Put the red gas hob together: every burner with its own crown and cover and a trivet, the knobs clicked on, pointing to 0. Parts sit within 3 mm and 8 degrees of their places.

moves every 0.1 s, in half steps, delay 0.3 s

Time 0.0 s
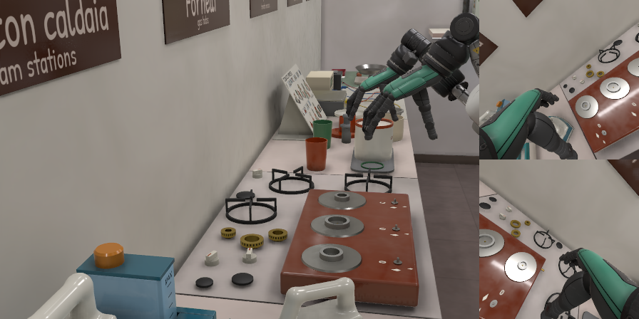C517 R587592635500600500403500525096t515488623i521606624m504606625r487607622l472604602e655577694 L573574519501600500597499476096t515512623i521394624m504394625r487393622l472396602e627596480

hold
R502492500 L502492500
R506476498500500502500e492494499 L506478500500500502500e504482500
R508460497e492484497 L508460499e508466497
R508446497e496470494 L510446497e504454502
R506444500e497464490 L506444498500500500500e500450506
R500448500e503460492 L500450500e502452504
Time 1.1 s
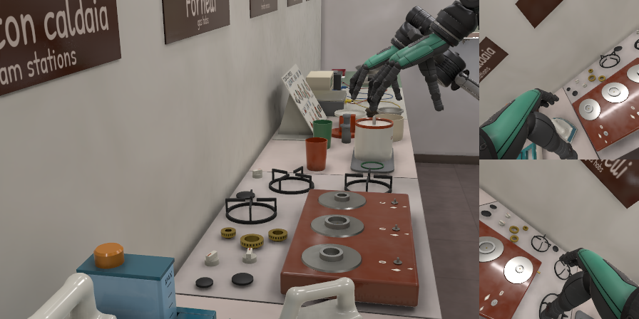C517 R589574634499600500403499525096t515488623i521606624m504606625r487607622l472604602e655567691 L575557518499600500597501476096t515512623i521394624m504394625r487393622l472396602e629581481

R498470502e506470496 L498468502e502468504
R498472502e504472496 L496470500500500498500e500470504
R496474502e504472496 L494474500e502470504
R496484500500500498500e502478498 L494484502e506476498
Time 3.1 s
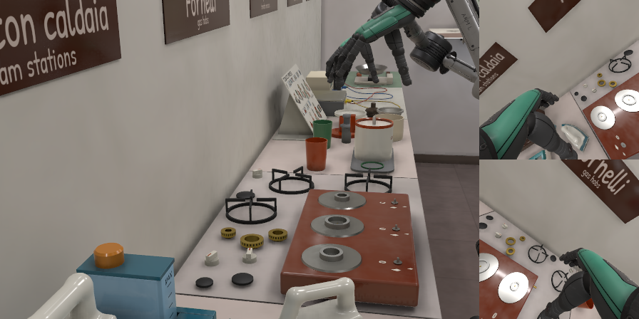C517 R565564628500600500403500525096t515488623i521606624m504606625r487607622l472604602e636556684 L551547512500600500597500476096t515512623i521394624m504394625r487393622l472396602e610569476

B533519500
B530517500
B526515501
B520512501
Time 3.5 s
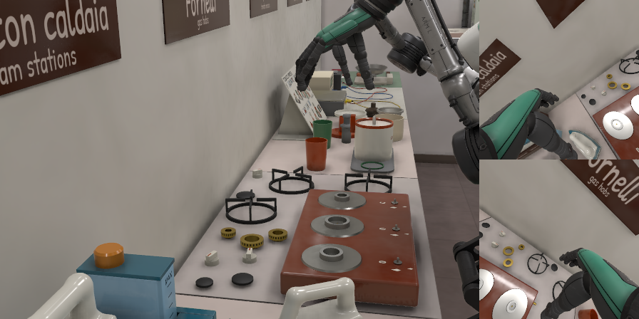C517 R548565623500600500403500525096t515488623i521606624m504606625r487607622l472604602e619556679 L534547507501600500597499477096t515512623i521394624m504394625r487393622l472396602e593569471

B514509500
B508505500
hold
hold
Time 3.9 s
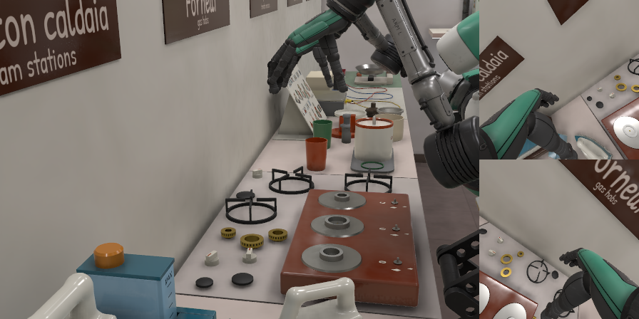C517 R539565620501600501403500525096t515488623i521606624m504606625r487607622l472604602e608556676 L525547504501600500597499477096t515512623i521394624m504394625r487393622l472396602e583569468

hold
hold
hold
hold
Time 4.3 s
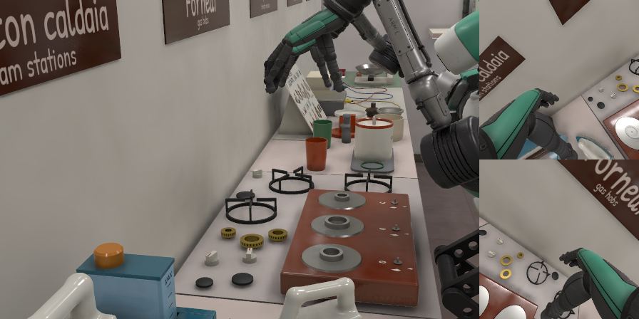C517 R540564621500600500403500524096t515488623i521606624m504606625r487607622l472604602e608556675 L526547504500600500597500477096t515512623i521394624m504394625r487393622l472396602e582569468

Lr500501500
Li501500500m501500500r500518501l500505503
Li502500500r501547490l503533506
Lm502500500r502563461l507560489
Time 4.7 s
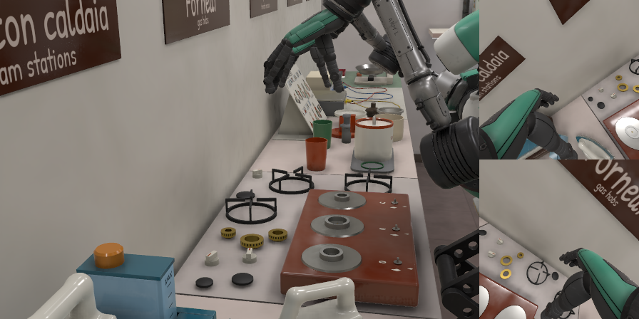C517 R539564620500600500403500524096t515488623i521606624m504606625r487607622l472604602e607556675 L526547504501600500597500477096t515512623i521394624m504394625r487394622l472396602e582569468

Li502500500r502546449l507558460
Lr501519456l502531454
Lr501503479l501506468
Ll500499489
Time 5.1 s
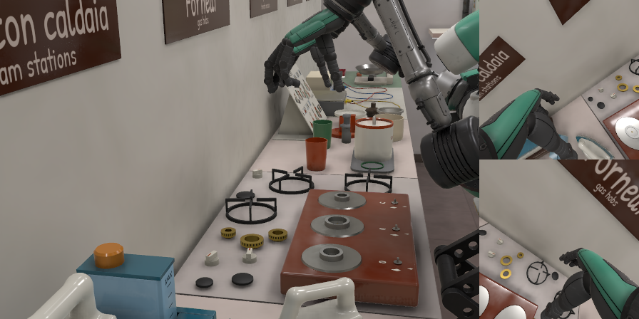C517 R539564620500600500403500524096t515488623i521606624m504606625r487607622l472604602e607556675 L526547504500600500597500477096t515512623i523394624m506394625r489457588l478455593e582569468

L500500502t500498501i500505501m500502500r501500498l501500496
R499498510 L497510510500506500500t500493501i500511501m500508500
R496494522 L494526523500512500500t500489501i500513501m500512500e511506489
R489490543 L489548541500522500500t500493501i500505500m500512500e515516483
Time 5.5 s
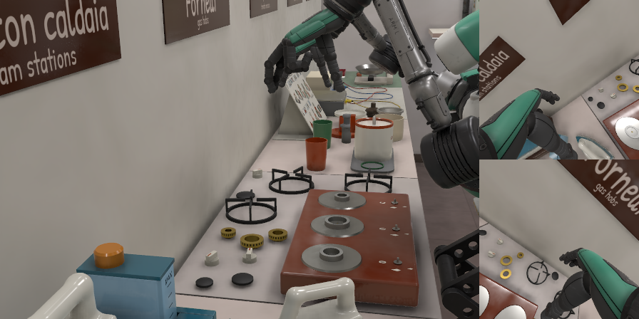C517 R539564620500600500403500524096t515488623i521606624m504606625r487607622l472604602e607556675 L526547504500600500597500476096t515511623i524398625m506395625r490460567l478461561e582569468

R485486561 L484566555500532500500t500494500i500504500m500505500
R484490572 L481578566500536500500i500499500m501500500
R484498574 L479582568500536500500t500491501i500504500m500503500r499500499l500500499
R488506553 L479580568502538500500t500499500i500501500m500502500
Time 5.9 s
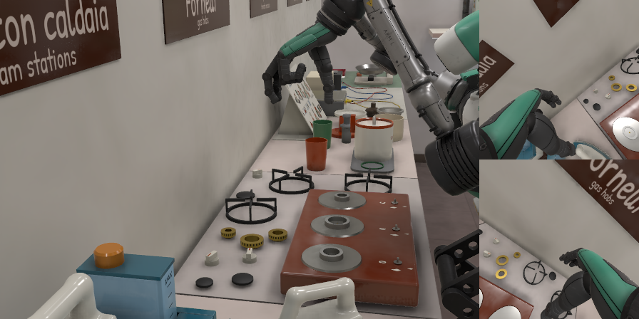C517 R537562629500600500403500524096t515488623i521606624m504606625r487607622l472604602e610556678 L523557512501600500592499462080t515502625i524407626m506407625r491460567l479461560e584572466

R494514525 L481580568502538500500t500493500i500503500m500503500r500500499
R499512508 L481580566502538502500t500484499i499507500m500507499r500500497l500500498
L479580566502536502500t500501500i500499500m500501500r500500501l500500501
L479580566500536500500i500498500m500499500r500500501
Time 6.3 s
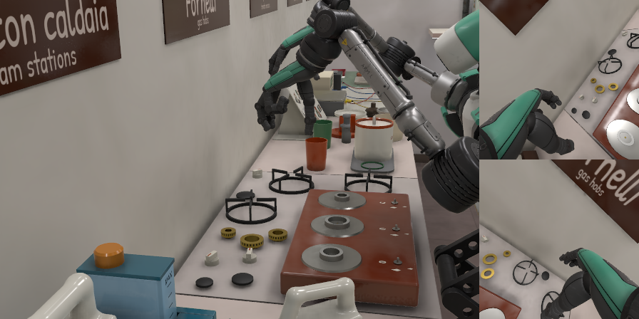C517 R534564640500600500403500524096t515488623i521606624m504606625r487607622l472604602e613559682 L519574527501600499578499438073t515497625i524409626m506408625r490460566l479461559e582579466

L479580568500538500500
L479580568502538500500m500498500
L481580566502536502500
L481580566500536502500
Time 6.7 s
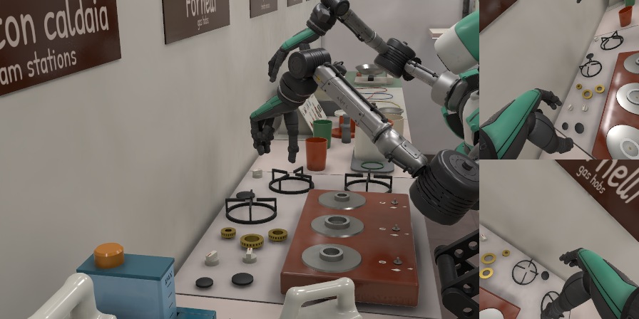C517 R534564640500600500403500524096t515488623i521606624m504606625r487607622l472604602e613560683 L513594543501600499555499416072t515497625i524409626m506409625r490460566l478461560e577585470

L481580566500536500500
L481580568502536500500e466524551
L479580568502536502500
L479578568500538502500
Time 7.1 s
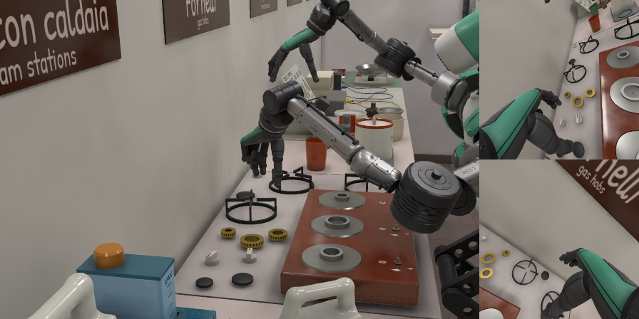C517 R534564640500600500403500524096t515488623i521606624m504606625r487607622l472604602e613560683 L510610556501600499533499406073t515497625i524409626m506409625r490460566l478461560e570592479

L481580568500538502500
L481580566500536502500
L481582566500536500500
L483584562502534500500
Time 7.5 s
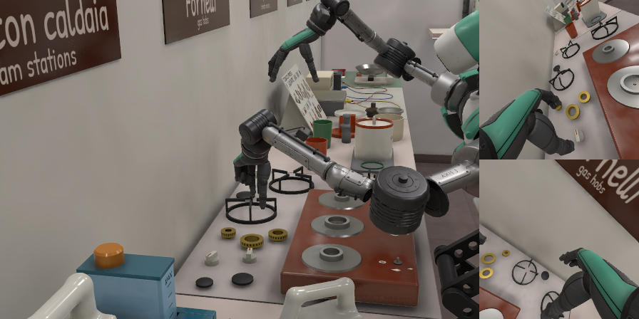C517 R534564640500600500403500524096t515488623i521606624m504606625r487607622l472604602e613560683 L505627570500600500505500400073t515497625i524409626m506409625r490460566l478461560e563598493

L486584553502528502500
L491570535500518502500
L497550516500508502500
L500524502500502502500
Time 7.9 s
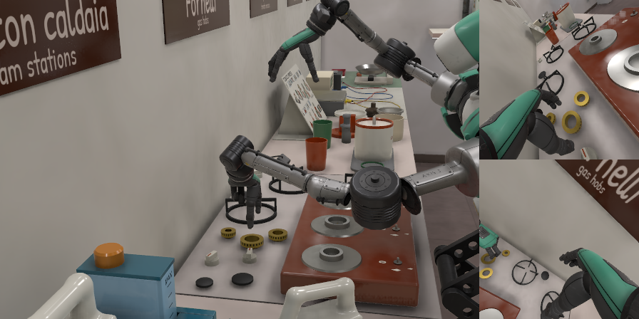C517 R534564640500600500403500524096t515488623i521606624m504606625r487607622l472604602e613560683 L501646583501600500481500402073t515497625i524409626m506409625r490460566l478461560e559603512

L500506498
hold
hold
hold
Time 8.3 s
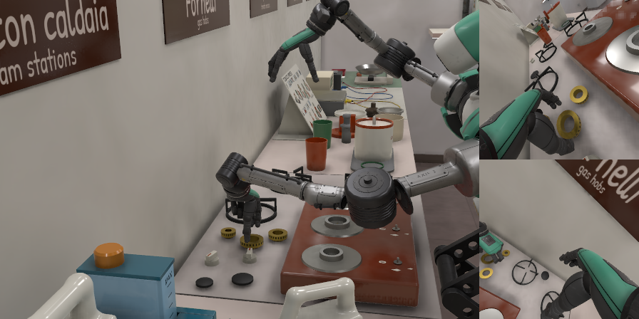C517 R534564640500600500403500524096t515488623i521606624m504606625r487607622l472604602e613560683 L501652585500600500477500403073t515497625i524409626m506409625r490460566l478461560e560605516

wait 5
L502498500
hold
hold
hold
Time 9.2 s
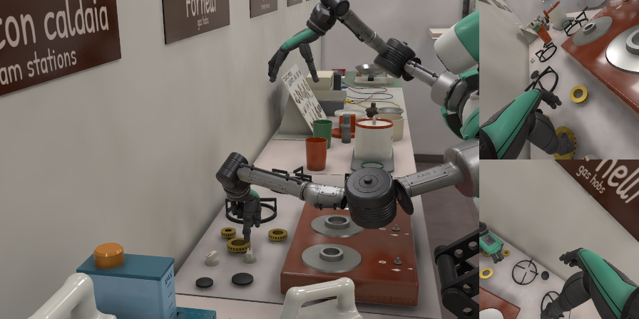C517 R534564640500600500403500524096t515488623i521606624m504606625r487607622l472604602e613560683 L501652585500600500477500403073t515497625i524409626m506409625r490460566l478461560e560605516

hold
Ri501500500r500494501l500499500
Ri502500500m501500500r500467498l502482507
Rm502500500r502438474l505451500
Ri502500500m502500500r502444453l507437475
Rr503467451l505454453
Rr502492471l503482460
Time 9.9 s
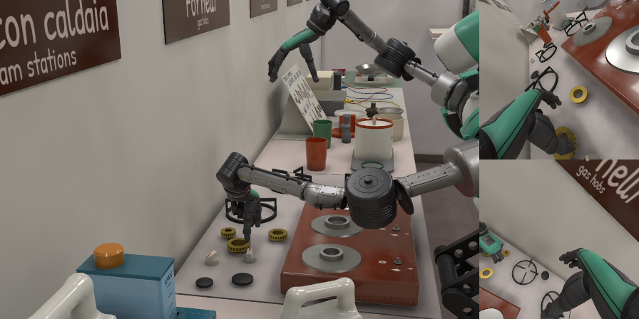C517 R534564640500600500403500524096t515488623i523605624m505606625r487572619l473584609e613560683 L501652585500600500477500403073t515497625i524409626m506409625r490460566l478461560e560605516

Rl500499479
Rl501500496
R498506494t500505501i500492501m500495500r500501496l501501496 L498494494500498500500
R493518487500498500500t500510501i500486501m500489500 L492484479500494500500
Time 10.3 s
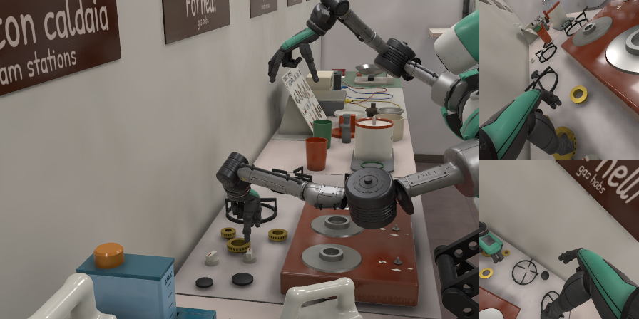C517 R534564640500600500403500524096t515488623i524605624m506606625r490539571l478538564e613560683 L501652585500600500477500403073t515497625i524409626m506409625r490460566l478461560e560605516

R482536471500496500500t500511501m500488500l500501498 L486470457500486500500e501486458
R470556456500494500500t500506500i500496500m500490500 L480456431500478500500e505480437
R463572445500492500500t500505500i500499500 L473444416500472500500
R461578439500492500500t500507501i500496500r500500499 L473440410500470500500
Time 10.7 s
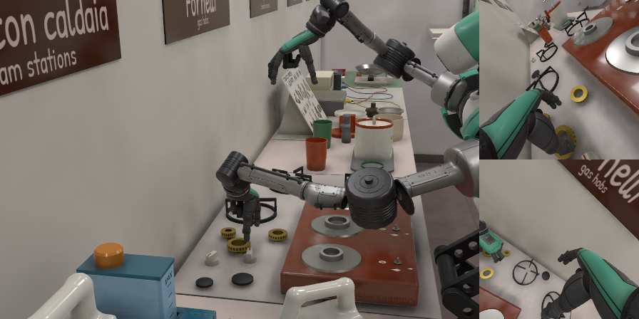C517 R533567638500600500403500524087t515495624i524594626m506599625r490540567l479539560e611561682 L500650582500600500480500402073t515497625i524409626m506409625r490460566l478461560e560604511

R461580439500492500500t500503500i500499500 L473442410500470500500
R461578441498492502500 L473440410500470500500
R461578441498492502500 L473440412500470498500
R461580443500492500500 L473440412500470498500
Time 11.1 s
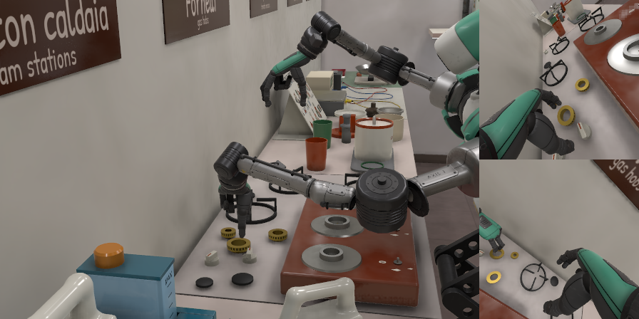C517 R525583626501600501402501518073t515503625i524590625m506592625r490540566l479539560e604566677 L494638564500600500501500400073t515497625i524409626m506409625r490460566l478461560e562600497

R461578441500492500500 L473440410500470500500e515468459
R461578441500492502500 L473440410500470500500
R461578441500492502500 L478448422498472500500
R459578441498492502500 L483462443498480500500
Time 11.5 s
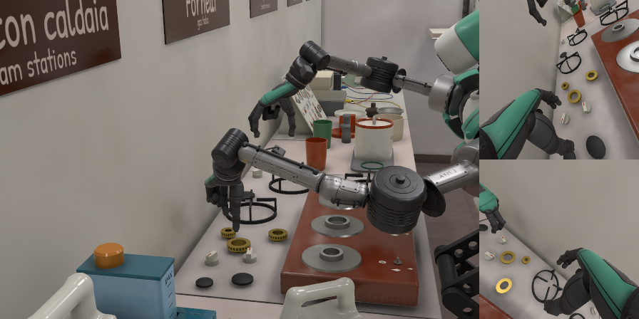C517 R516600614501600500401501512074t515502624i524591626m506592625r490540566l479539560e597573670 L489626545500600500524500403073t515497625i524409626m506409625r490460566l478461560e566594487

R459578443498494502500 L489476467500490500500
R459578443500494502500 L495490486500496500500
R459578441500492500500
R461578441498492500500
